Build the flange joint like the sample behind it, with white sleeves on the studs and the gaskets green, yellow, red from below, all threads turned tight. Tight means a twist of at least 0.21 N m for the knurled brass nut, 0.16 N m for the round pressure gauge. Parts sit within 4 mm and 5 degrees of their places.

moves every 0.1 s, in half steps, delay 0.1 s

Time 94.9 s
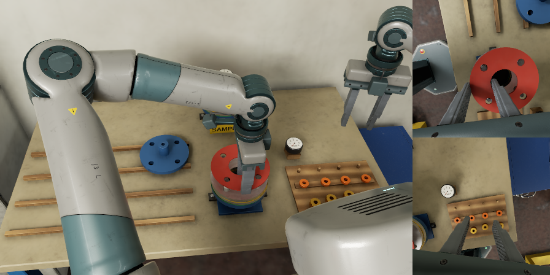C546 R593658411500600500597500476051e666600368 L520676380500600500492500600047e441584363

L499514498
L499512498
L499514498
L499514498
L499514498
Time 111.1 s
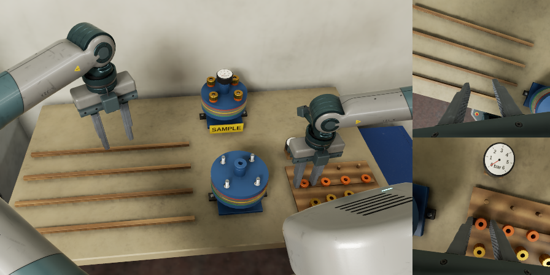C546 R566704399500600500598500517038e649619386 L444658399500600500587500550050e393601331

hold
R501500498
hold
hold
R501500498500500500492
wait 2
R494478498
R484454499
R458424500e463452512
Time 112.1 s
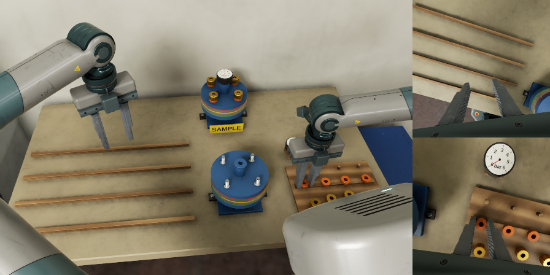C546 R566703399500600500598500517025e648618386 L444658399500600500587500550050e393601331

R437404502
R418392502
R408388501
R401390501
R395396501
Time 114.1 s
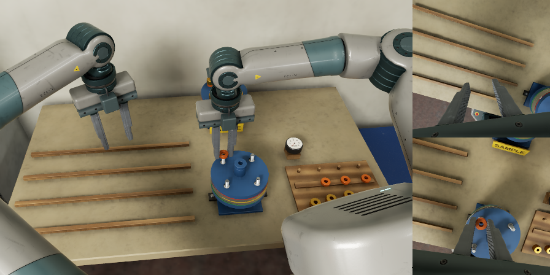C546 R509674402500600500598500518025e593599396 L443658399500600500587500550050e393601331

R502502499
R502506499
R502510499
R502512499
R502514499
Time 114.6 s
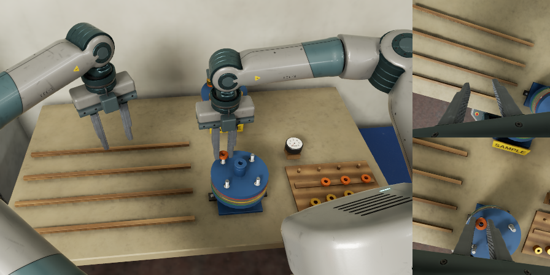C546 R509676402500600500598500518025e593600396 L443658399500600500587500550050e393601331

R503514497
R503514497
R503512497
R502512499
R502512499
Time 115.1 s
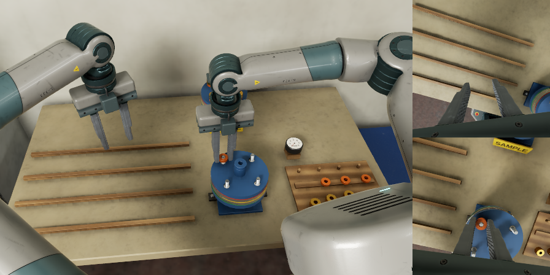C546 R509679402500600500598500517025e593602396 L443658399500600500587500550050e393601331

R502514499
R502514499500500500511
hold
hold
hold
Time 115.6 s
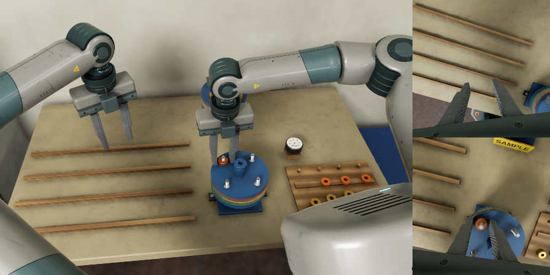C546 R509681402500600500598500517036e593603397 L443658399500600500587500550050e393601331

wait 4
R503498497
hold
hold
hold
R502474499
R505448497
R517414499
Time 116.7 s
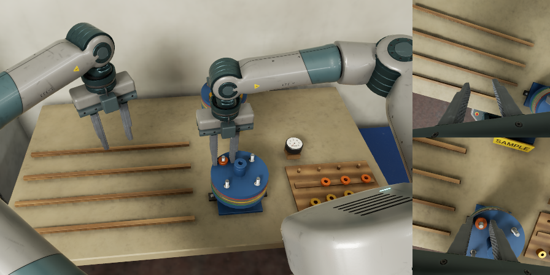C546 R509679402500600500598500517036e593602396 L443658399500600500587500550050e393601331

R536394498500500500503e532444483
R570404496e569448481
R604432494500502500500
R631466494
R644492496
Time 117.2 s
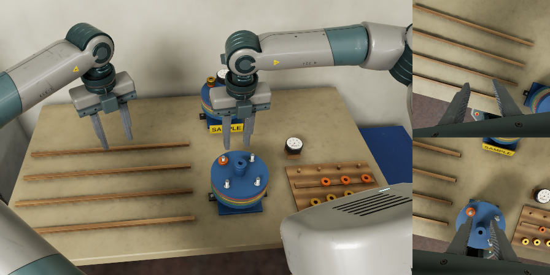C546 R522664401500600500599500517039e607594393 L443658399500600500587500550050e393601331

R648514495e638516480
R644532494
R640550495
R634566493499502498500
R631576494
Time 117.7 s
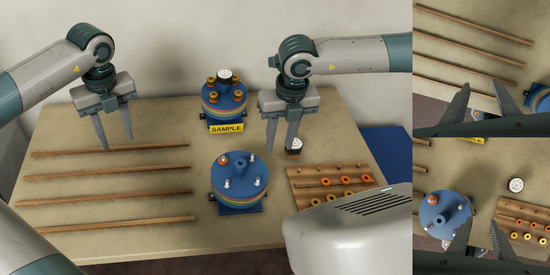C546 R548670401500600500599500517039e633599389 L443658399500600500586500550050e393601331

R627582495e613558466
R625584494500502500500e611558459
R623586494e608560454
R614590495e600564453
R604594494e587562456
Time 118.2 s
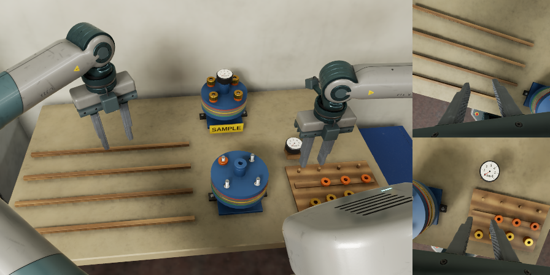C546 R572686400500600500599500515039e655610381 L443658399500600500587500550050e393601331

R576586496
R549572496
R524548497
hold
hold
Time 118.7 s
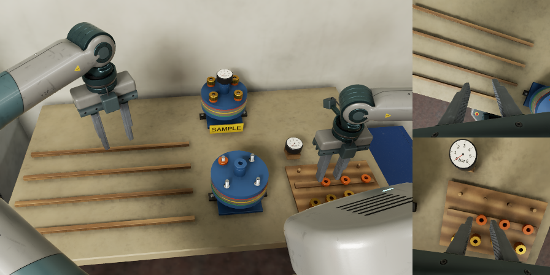C546 R582699400500600500599500515039e663618377 L444658399500600500586500550050e393601331

hold
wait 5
R498498499
hold
hold
hold
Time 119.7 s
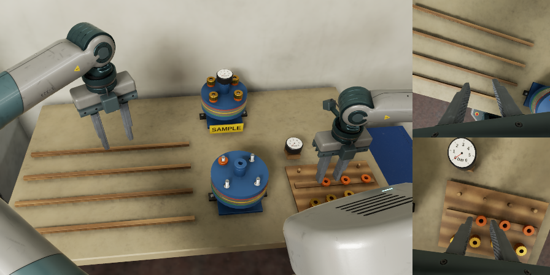C546 R582699400500600500599500515039e662618377 L443658399500600500587500550050e393601331

hold
R501512498
R501526498
R501530498
R501522498
R501512498
hold
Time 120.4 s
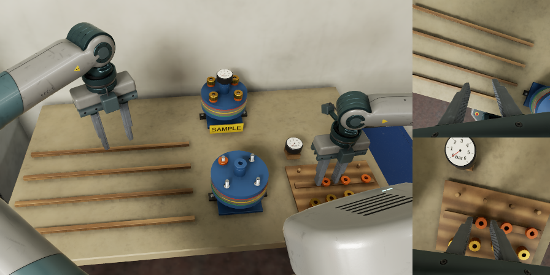C546 R582704400500600500599500515039e662621377 L443658399500600500587500550050e393601331

hold
R501498498500502500481
R501498498
hold
hold
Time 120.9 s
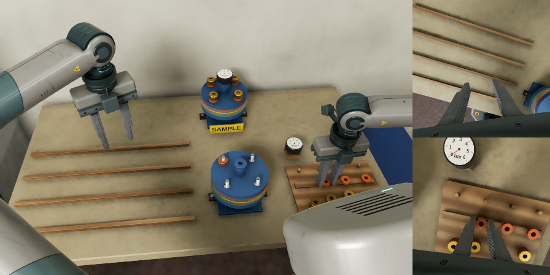C546 R582704400500600500599500514025e662621377 L443658399500600500587500550050e393601331

R501500498500500500492
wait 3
R493476496
R481454492
R453428483e460454521
R424416475
R399412467
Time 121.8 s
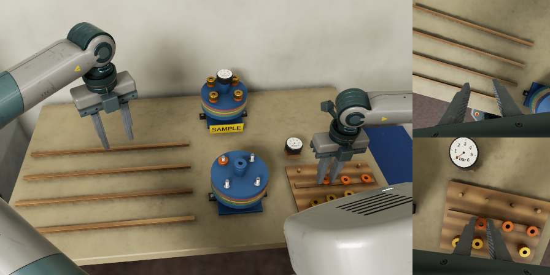C546 R578698399500600500599500514025e658616379 L444658399500600500587500550050e393601331

R386414461
R381416459
R379416459e387438543
R377420458e382436537
R375424457
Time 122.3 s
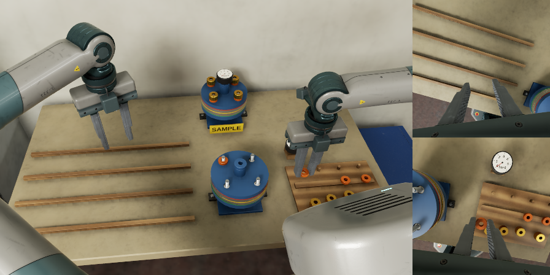C546 R557682393501600500599499514025e638604388 L443658399500600500587500550050e393601331

R372440454
R375458457
R394484463
R423504472e418494517
R455512482
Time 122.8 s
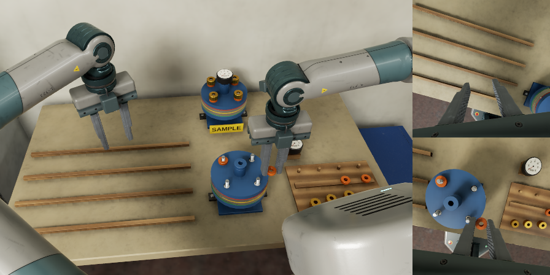C546 R534673385501600500599499514025e616597393 L443658399500600500587500550050e393601331

hold
hold
hold
hold
hold
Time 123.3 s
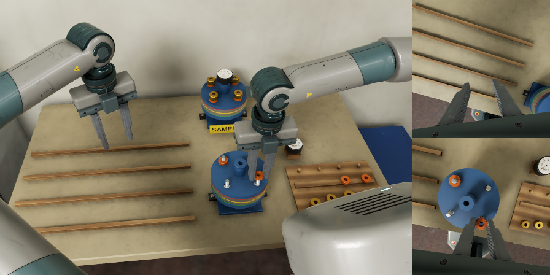C546 R529674384500600500599500514025e613597393 L443658399500600500587500550050e393601331

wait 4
R505500497
R505506497
R507510498
R504512499
R504512499
R502512499
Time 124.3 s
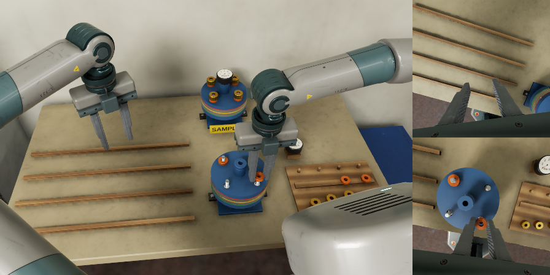C546 R530676384500600500599500514025e614598394 L443658399500600500586500550050e393601331

R502514499
R502516499
R502514499
R502512499
R502512499
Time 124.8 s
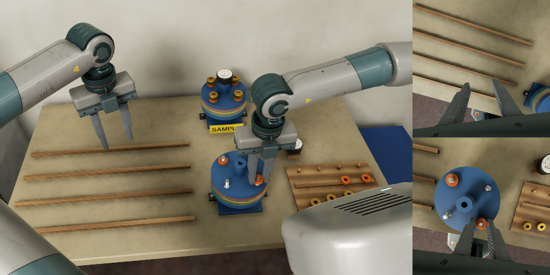C546 R530679384500600500599500514025e613600394 L443658399500600500586500550050e393601331

R503514497
R503512497500500500511
hold
hold
R502500499
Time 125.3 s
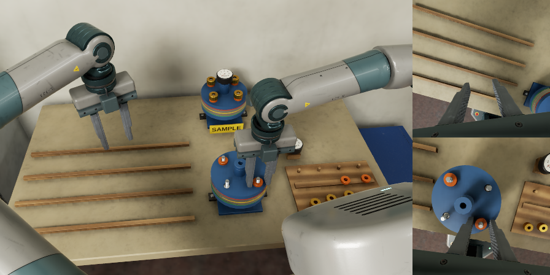C546 R530681384500600500599500514036e613601395 L443658399500600500587500550050e393601331

hold
hold
R502476499
R504452499
R520432504e526462483
R541432508502502501503
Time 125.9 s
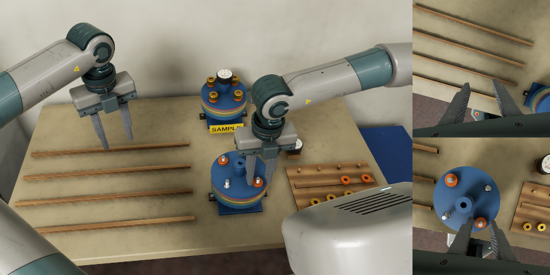C546 R530676384500600500599500514036e614599394 L443658399500600500587500550050e393601331

R576460517500504500500
R606494524500506500500
R625524530500508500500
R632544532500508500500e627544468
R634552533500508500500e627548462
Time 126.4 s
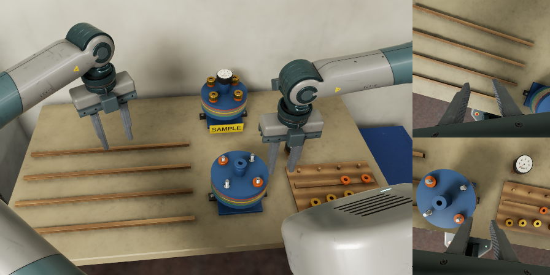C546 R548674389500600500599500511039e633600389 L443658399500600500587500550050e393601331

R632556532501508498500e622550458
R632558532e619554453
R630560532501508498500e612556449
R632560532500508500500e611554440
R630560532500508500500
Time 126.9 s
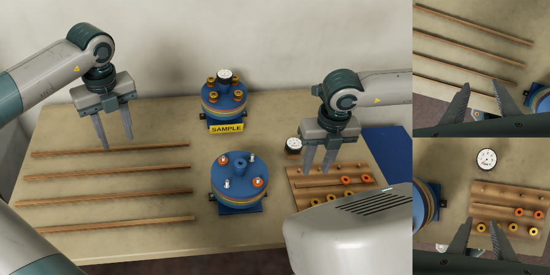C546 R573686395500600500600500506039e656610379 L443658399500600500587500550050e393601331

R629560531500508500500
R621560529501506498500
R597558524501506498500
R571550515
R539536508
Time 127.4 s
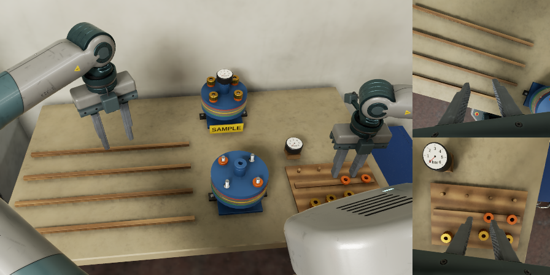C546 R594697401499600499600501502039e672619368 L444658399500600500586500550050e393601331

R520518504
hold
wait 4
R499498498
R497498497
hold
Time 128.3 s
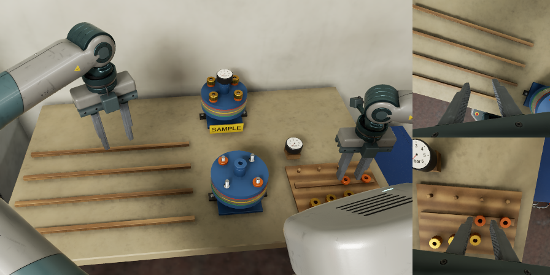C546 R597700402500600500600500501039e674621367 L444658399500600500587500550050e393601331

hold
hold
hold
R498512499
R498526499
R498528499
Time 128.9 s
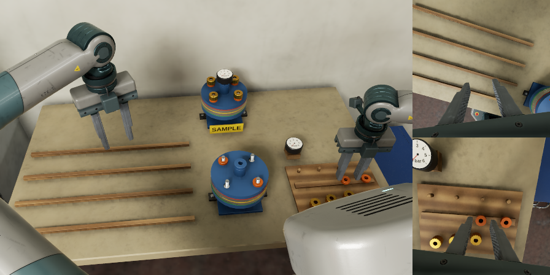C546 R596700402500600500600500501039e673621367 L444658399500600500587500550050e393601331

R499522498
hold
hold
R501500498
R501500498500500500481
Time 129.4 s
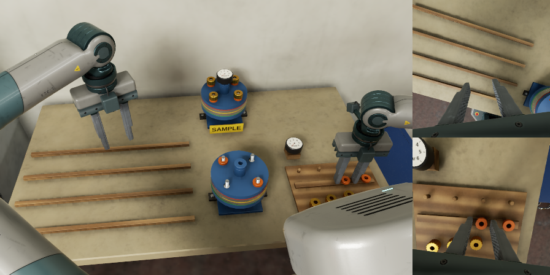C546 R596704402500600500600500501039e673623368 L444658399500600500587500550050e393601331

Re497496503
hold
hold
hold
R501498498500500500492
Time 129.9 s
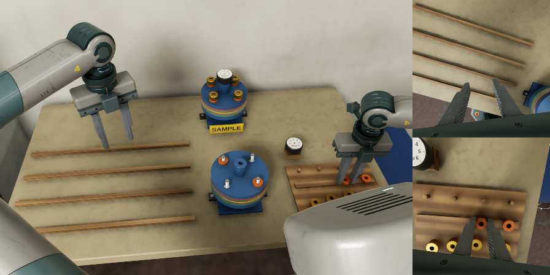C546 R596704402500600500600500501025e673622368 L444658399500600500587500550050e393600331

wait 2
R490478497
R479456494
R447434488
R417426479e440452546
R389424474
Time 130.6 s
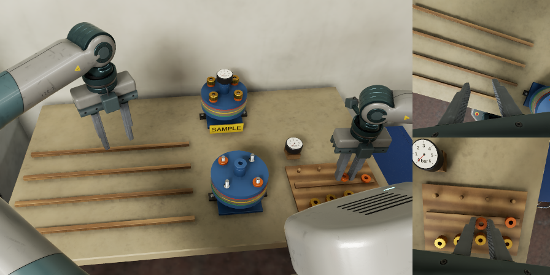C546 R590697400500600500600500501025e669618371 L444658399500600500586500550050e393601331

R375428470
R370430468500500500500
R368432466e384446565
R366432465e384444558
R366432465e377442552
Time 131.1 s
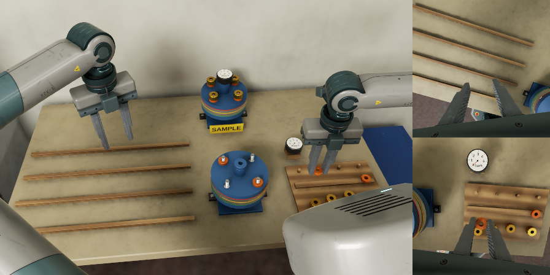C546 R566683395501600500600499501025e649607383 L443658399500600500587500550050e393601331

R366434465e375446545
R366436467e369448539
R364442467e364452534
R362448466e362460529
R358460465e357466523
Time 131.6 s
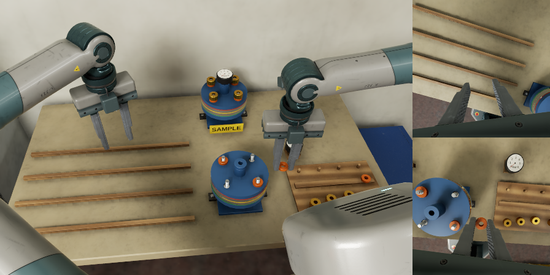C546 R540672389501600500600499501025e624597391 L443658399500600500587500550050e393601331

R356472464e354474518
R358490465e355486514
R368504466e363498510
R399524473e395512510
R436536483
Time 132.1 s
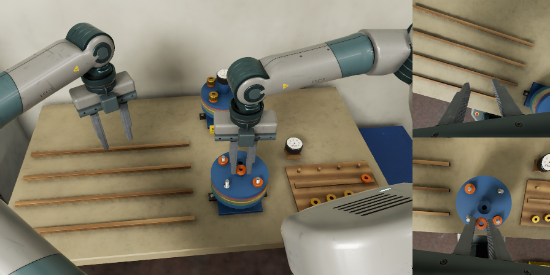C546 R514670383501600500600499501025e598593393 L443658399500600500587500550050e393601331

R469532491
hold
R499506498
hold
hold
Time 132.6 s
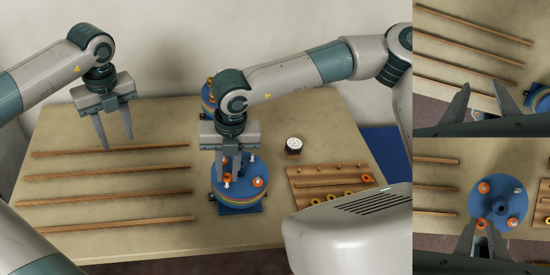C546 R510674382500600500600500501025e593596394 L443658399500600500587500550050e393601331

hold
L502498499
hold
R504498499
R506498500
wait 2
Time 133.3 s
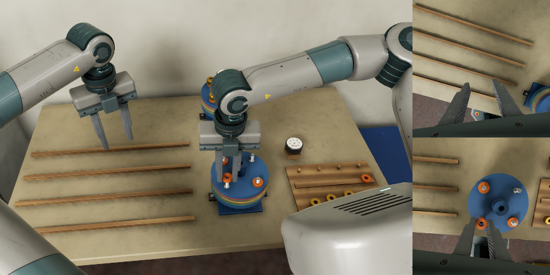C546 R510674382500600500600500501025e594596394 L443658399500600500586500550050e393601331

hold
hold
R501502496
R501506496
R501510496
R503512497
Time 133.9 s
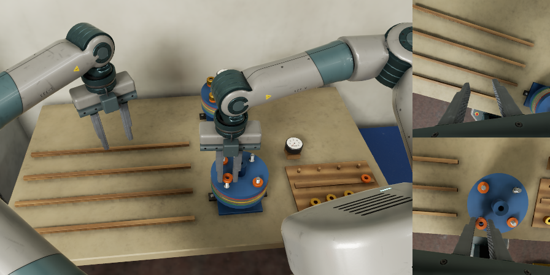C546 R510675382500600500600500501025e594596394 L443658399500600500587500550050e393601331

R503512497
R503514497
R502514499
R502514499
R502512499
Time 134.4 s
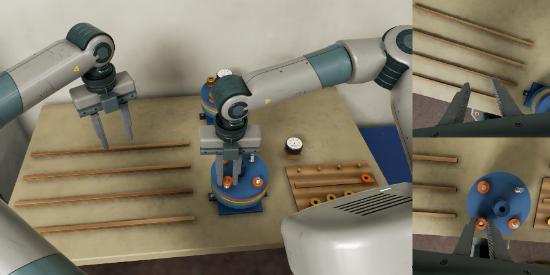C546 R510678382500600500600500501025e593598395 L443658399500600500587500550050e393601331

R502512499
R502512499
R502514499
R502512499500500500511
hold
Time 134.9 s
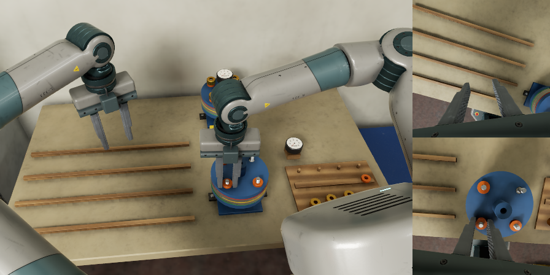C546 R511680382500600500600500501036e593599396 L443658399500600500587500550050e393601331

hold
hold
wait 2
R501474496
R505448497
R516412501e522452484
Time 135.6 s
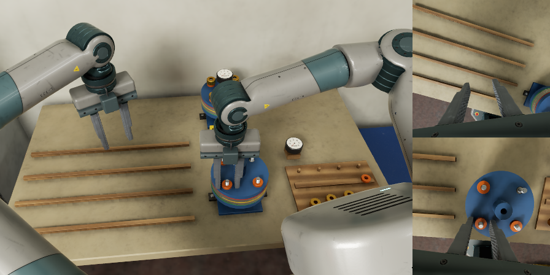C546 R510679382500600500600500501036e593598395 L443658399500600500587500550050e393601331

R538394505500502500503e544442478
R574404512500504500500
R607432518500504500500
R635468525500506500500
R646494528500506500500e643514483
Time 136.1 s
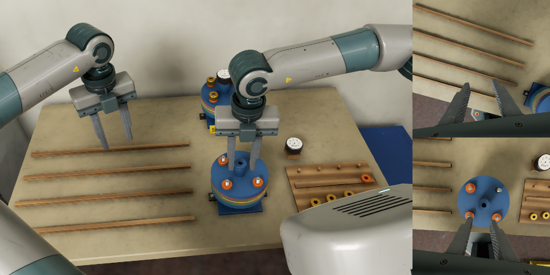C546 R524663385500600500600500499039e609591392 L443658399500600500587500550050e393601331

R648514529500506500500e644526479
R647528526500506500500e642534474
R645540526500506500500e639544469
R645548526501508498500e636550464
R643554525e632556459
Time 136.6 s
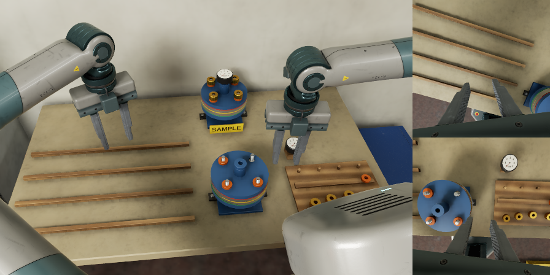C546 R551668391499600500600501495039e637597386 L443658399500600500586500550050e393601331

R643554525501506498500e628558451
R641556524501506498500e623558446
R641556524500506500500e617556438
R640556526501506498500
R640556526500506500500
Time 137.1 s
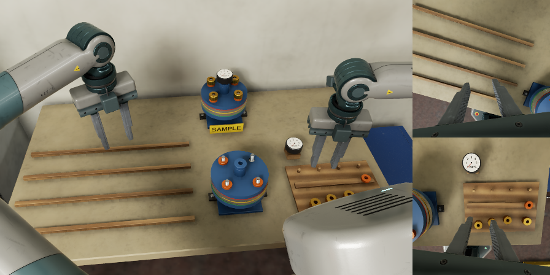C546 R578679396499600500600501491039e661608376 L443658399500600500587500550050e393601331

R640556526501508498500
R640556526
R635562525501506498500
R623568521501506498500e567546431
R593568516
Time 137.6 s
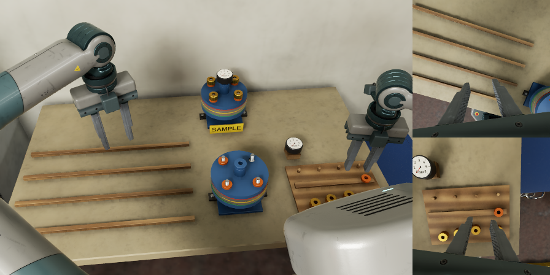C546 R604691401499600500599501487039e679619361 L444658399500600500587500550050e393601331

R562562511
R530544503
hold
hold
hold
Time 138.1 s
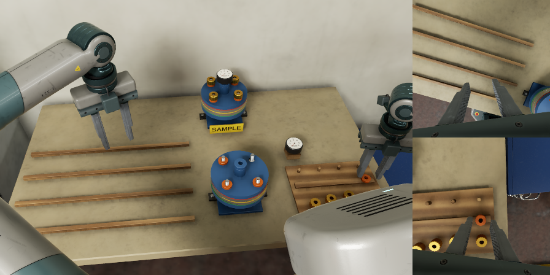C546 R612699403500600500599500486039e683623356 L444658399500600500586500550050e393601331

hold
hold
hold
R498498499
R496498499
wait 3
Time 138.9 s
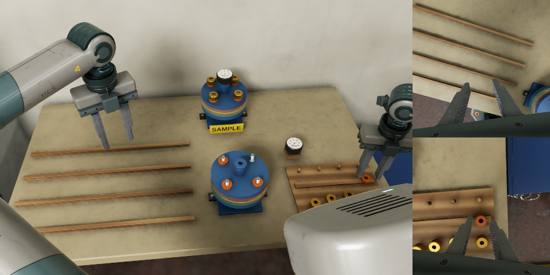C546 R611700403500600500599500486039e682623357 L444658399500600500587500550050e393601331

hold
R498512499
R498524499
R498528499
R500522500
hold
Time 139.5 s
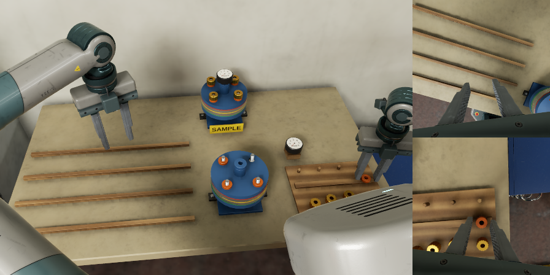C546 R611703403500600500599500486039e682624357 L444658399500600500587500550050e393601331

hold
hold
R499498498500500500481
hold
hold
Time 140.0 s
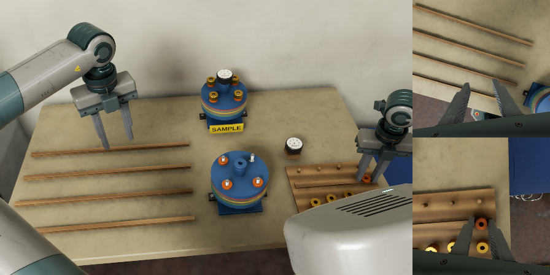C546 R611704403500600500599500486025e682624357 L444658399500600500587500550050e393601331

hold
hold
R501498498500500500493
hold
R501498498500500500504
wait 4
R492476498
R480452498
R446432498e465464538
R411426498e444454560
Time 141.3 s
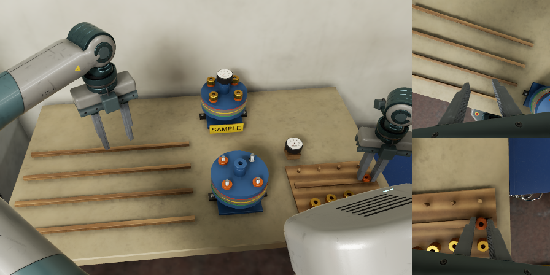C546 R610700403500600500599500486025e681622359 L444658399500600500587500550050e393601331

R379430498e420452582
R363436498e405454590
R356442498e395456591
R353446497e388454587
R353446497e379454582
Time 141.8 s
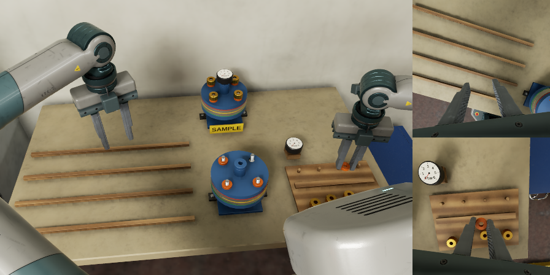C546 R587688403501600500599499486025e664613375 L443658399500600500586500550050e393601331

R353448497e375452575
R353446497
R352446499
R352448499
R353452497e360464547
